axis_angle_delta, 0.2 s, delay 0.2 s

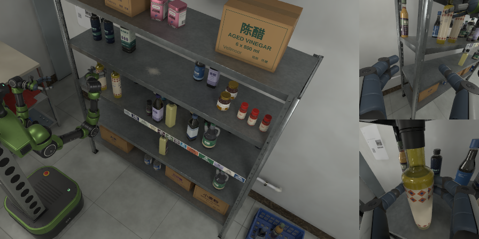R 717 -91 1131, 93 31 -20, 32 -95 0, 51, tips 0 -35 144, 12 34 146, -12 33 146. L 507 233 976, 84 -53 -9, -53 -85 0, 82, tips 0 50 145, 12 -49 147, -12 -49 146. Base. Camera -385 -1367 2442, 59 31 -74, 54 -84 8

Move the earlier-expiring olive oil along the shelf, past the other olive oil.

right position: 0.0 0.0 -0.1; rotation: 0.70 -0.70 -0.10 0.1; gripper: 5.5; thumb: 0.0 -0.3 0.0; index: 0.0 0.2 0.0; middle: 0.0 0.2 0.0
left position: 0.0 0.0 0.0; gripper: 8.1; thumb: 0.0 0.0 0.0; index: 0.0 0.0 0.0; middle: 0.0 -0.1 0.0
base: 0.0 0.0 0.0
